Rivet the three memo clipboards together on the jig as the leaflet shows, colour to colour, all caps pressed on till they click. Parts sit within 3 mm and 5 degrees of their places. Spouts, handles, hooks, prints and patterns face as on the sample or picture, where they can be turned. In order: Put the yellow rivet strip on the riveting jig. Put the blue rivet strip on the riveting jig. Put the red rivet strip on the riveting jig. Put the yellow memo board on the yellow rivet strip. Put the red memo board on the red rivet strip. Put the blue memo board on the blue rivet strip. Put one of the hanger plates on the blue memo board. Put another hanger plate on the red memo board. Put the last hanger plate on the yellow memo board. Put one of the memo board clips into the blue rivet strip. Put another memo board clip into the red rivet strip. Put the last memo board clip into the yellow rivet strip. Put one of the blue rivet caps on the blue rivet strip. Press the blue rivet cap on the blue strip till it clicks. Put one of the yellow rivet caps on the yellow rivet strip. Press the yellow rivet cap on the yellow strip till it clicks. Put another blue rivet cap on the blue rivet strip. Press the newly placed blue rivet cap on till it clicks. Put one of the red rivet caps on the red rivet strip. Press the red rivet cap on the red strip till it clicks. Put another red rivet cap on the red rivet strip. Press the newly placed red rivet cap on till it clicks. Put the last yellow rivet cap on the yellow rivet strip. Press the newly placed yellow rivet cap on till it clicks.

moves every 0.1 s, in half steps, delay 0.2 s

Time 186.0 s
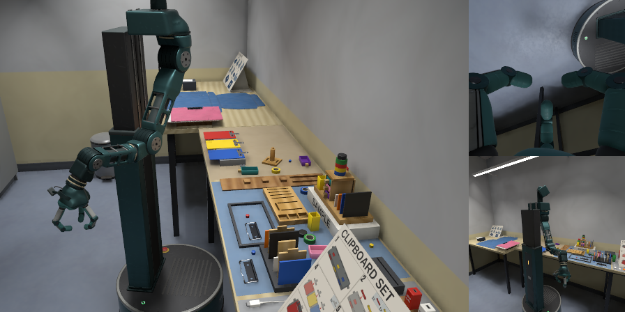C523 R376684518500600500575500566045t500469636i527515637m473515636e422633587

B500500559
B500500566
B500500572
B500500578
B500500581
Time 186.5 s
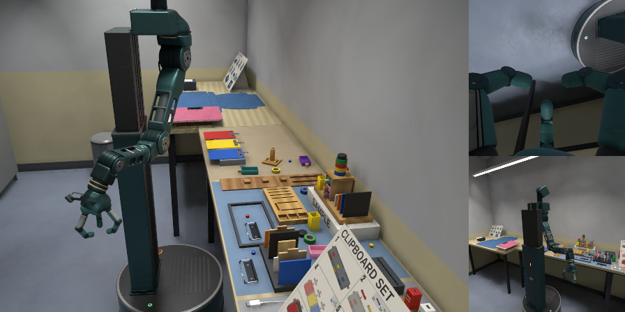C523 R403684510500600500558500582045t500469636i527515637m473515636e431633588

B500500583
R502500499 B500500583
B500500583
B500500581
B500500577
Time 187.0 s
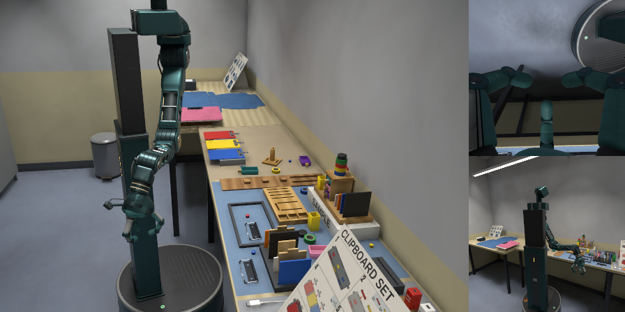C523 R439684509500600500531500595045t500469636i527515637m473515636e443633591

B500500572
B500500565
R498500500 B500500558
B500500549
R498500500 B500500540
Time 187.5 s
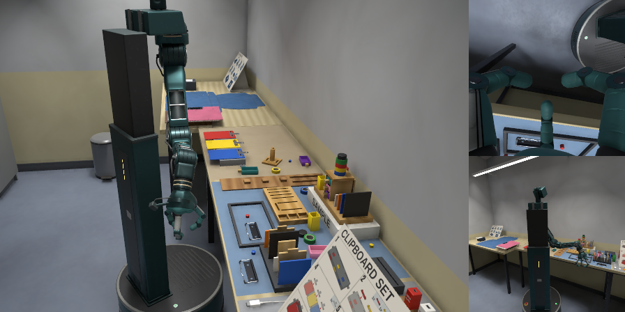C523 R466684516500600500508500600045t500469636i527515637m473515636e452633597

B500500530
R498500500 B500500520
B500500509
R498500500 B497500507
B492500516
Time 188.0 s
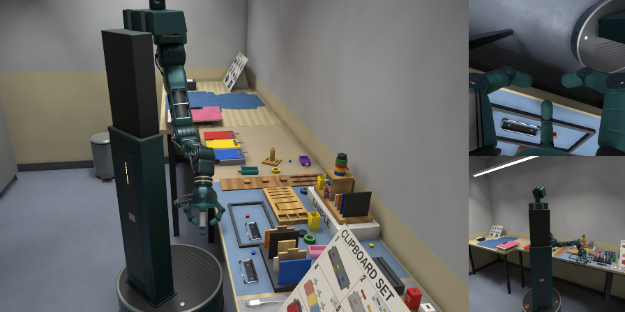C523 R479684521500600500496500600045t500469636i527515637m473515636e455633600

B485500531
B479499544
B473499555
R500500500 B469498565
B465498572
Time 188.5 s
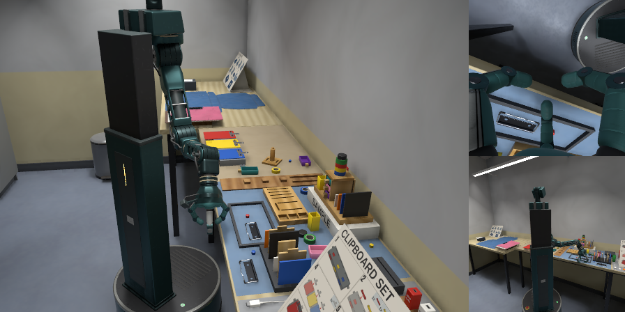C523 R485684522500600500487500599045t500469636i527515637m473515636e452633598

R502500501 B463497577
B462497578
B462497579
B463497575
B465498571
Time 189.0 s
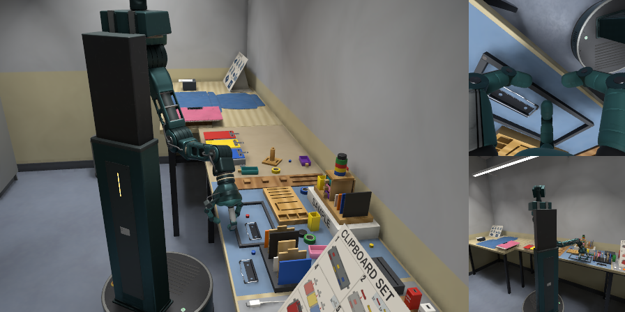C523 R501684527500600500461500592045t500469636i527515637m473515636e449633591

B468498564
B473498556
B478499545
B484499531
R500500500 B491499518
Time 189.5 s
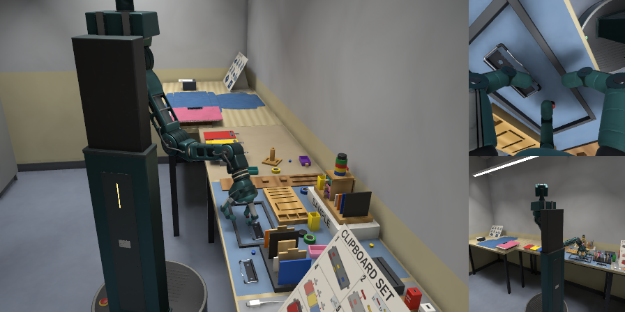C523 R513684535500600500440500580045t500469636i527515637m473515636e448633585

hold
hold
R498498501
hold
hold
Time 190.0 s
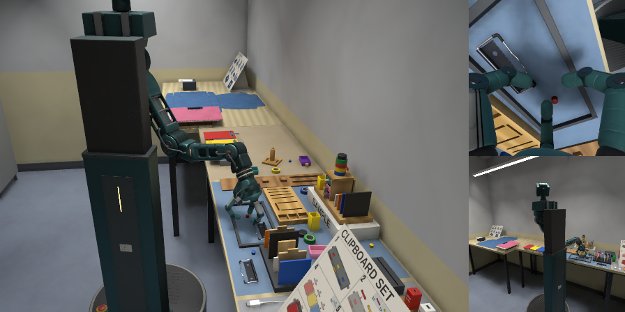C523 R515684536500600500437500577045t500469636i527515637m473515636e447633584

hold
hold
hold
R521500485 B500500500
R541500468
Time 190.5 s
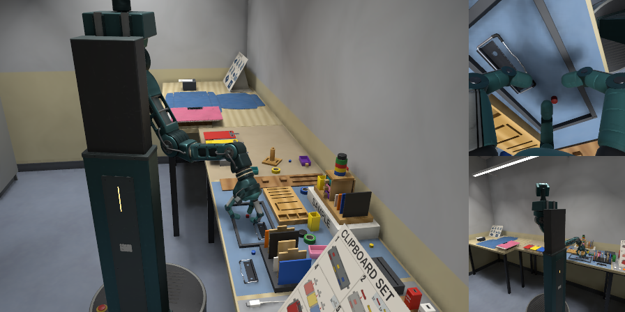C523 R515684536500600500437500577045t500469636i527515637m473515636e447633584

R553498458
R550500460
R532500476
hold
hold
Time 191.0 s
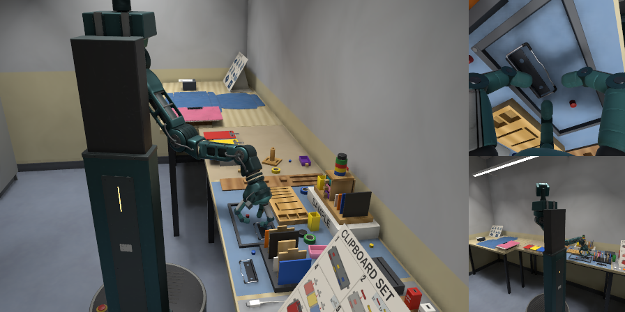C523 R525684528499600500437499577045t500469636i527515637m473515636e459622576

hold
Rt500501500i497498500m502499500
R503500497t500503500i495497500m504498500
Rt500504500m504498500
R503498500t500505500i495497500m504498500
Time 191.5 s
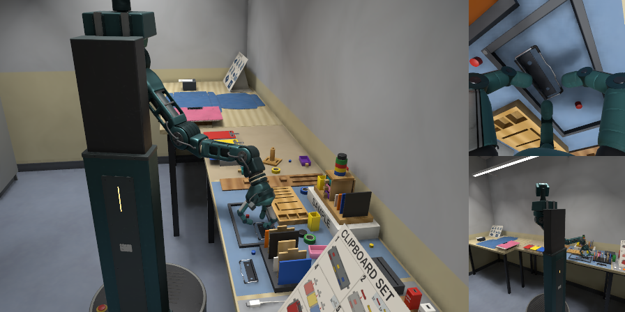C523 R525684528500600500437500577043t500470636i525515637m474515636e459622576

R503498500t500504500i495497500m504498500
Rt500503500i495497500m504498500
R503500497t500503500i495497500m504498500
R502500499500502497500t500503500i495497500m504498500
R502500499t500504500i495497500m504498500
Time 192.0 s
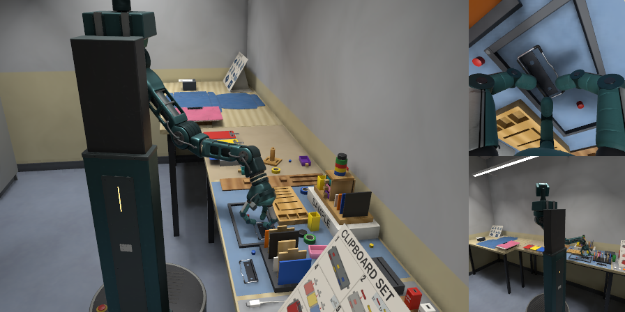C523 R526684527500600500437500577028t500476636i518510637m480512636e459621576

R500500500500500500500t500504500i495497500m504498500
Rt500504500i495497500m504498500
Rt500504500i495497500m504498500
Rt500504500i495497499m504498500
Rt500505500i495497499m504497500
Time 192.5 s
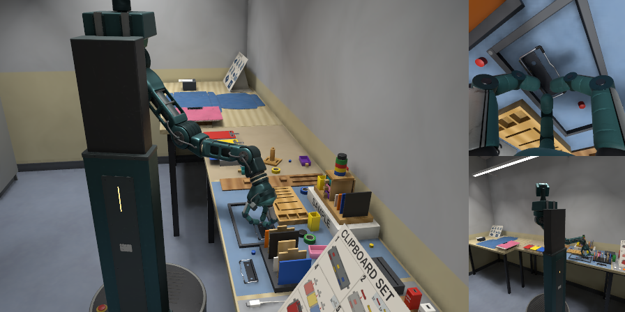C523 R527684527501600500437501578013t500482637i510506637m486508636e459621576

Rt500505500i496497500m504497500
Rt500505500m504497500
Rt500505500m505497500
R500504500t500505500m505497500
R500514500t500505500m505497499
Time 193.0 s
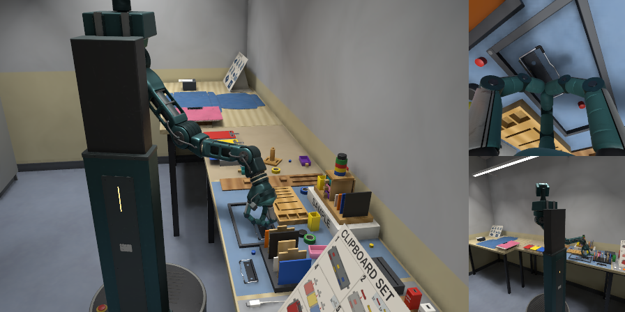C523 R527684527501600500437501578002t500489637i505503637m491505637e459621576

R498524501500502500500t500502499i497498498m503498498
R498530501t500503497i495497496m505497496
R500534500
R500526500501500502500
R500516500
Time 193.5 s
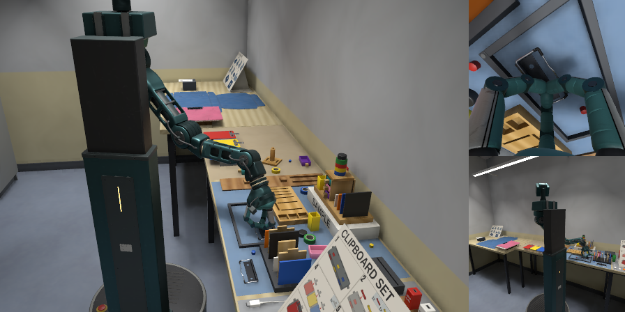C523 R526690527500600500438500578000t500491637i506503638m493504638e460620576

R497506500
R490504501
R486504502i496498497
R481504503
R477504504m504498497
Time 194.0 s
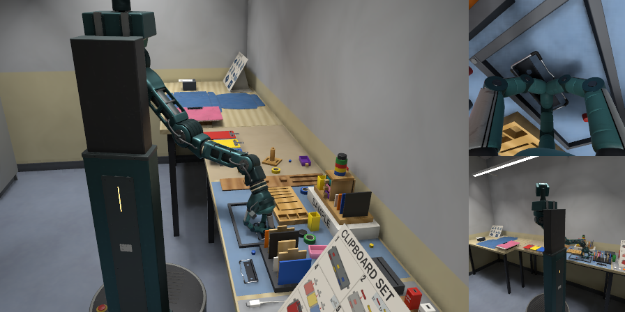C523 R526692527500600500438500578000t500491637i505503637m493504638e460621575

R477504504t500506496i492496494m508495493
R483504504t500509494i489493490m512493490
R488502502t500509494
R493492501i488493491
R496486501
